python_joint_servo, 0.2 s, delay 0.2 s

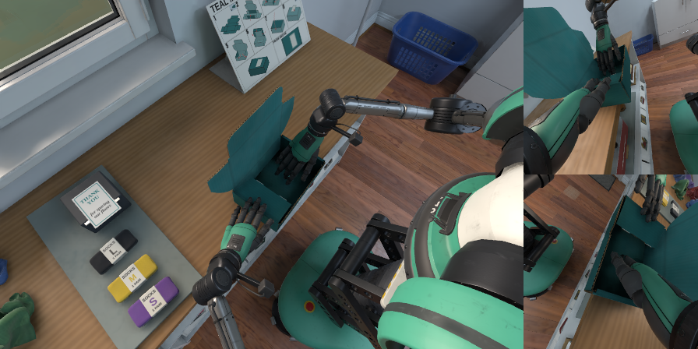R joints 29 36 -41 109 55 -86 -35, 393 -118 816, -4 -30 -95, 16 94 -30, 19, tips 55 104 74, 27 143 98, 3 133 119, -18 147 95, -40 123 85. L joints -4 52 -12 113 90 -58 -50, 358 183 816, -7 -26 -96, -44 87 -20, 31, tips 55 -104 74, 26 -143 95, 6 -157 98, -15 -151 89, -40 -123 85. Torso joints 283. Base. Camera 248 317 1545, 27 -37 -89, -77 -64 3
right.servo_j([0.514, 0.630, -0.718, 1.905, 0.955, -1.493, -0.602])
right.gripper.move(0.019)
right.move_thumb(0.055, 0.104, 0.074)
right.move_index(0.027, 0.143, 0.098)
right.move_middle(0.003, 0.133, 0.119)
right.move_ring(-0.018, 0.147, 0.095)
right.move_little(-0.040, 0.123, 0.085)
left.servo_j([-0.070, 0.908, -0.201, 1.964, 1.574, -1.017, -0.868])
left.gripper.move(0.031)
left.move_thumb(0.055, -0.104, 0.074)
left.move_index(0.026, -0.143, 0.095)
left.move_middle(0.006, -0.157, 0.098)
left.move_ring(-0.015, -0.151, 0.089)
left.move_little(-0.040, -0.123, 0.085)
torso.move(0.283)
base.move(0.000, 0.000, 0.000)

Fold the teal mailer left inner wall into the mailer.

right.servo_j([0.605, 0.544, -0.719, 1.987, 0.957, -1.628, -0.433])
right.gripper.move(0.028)
right.move_index(0.027, 0.143, 0.097)
right.move_middle(0.004, 0.152, 0.104)
right.move_ring(-0.018, 0.147, 0.096)
right.move_little(-0.040, 0.122, 0.086)
left.servo_j([-0.037, 0.910, -0.241, 1.941, 1.534, -1.040, -0.818])
left.gripper.move(0.016)
left.move_index(0.026, -0.142, 0.097)
left.move_middle(0.002, -0.147, 0.108)
left.move_ring(-0.024, -0.132, 0.109)
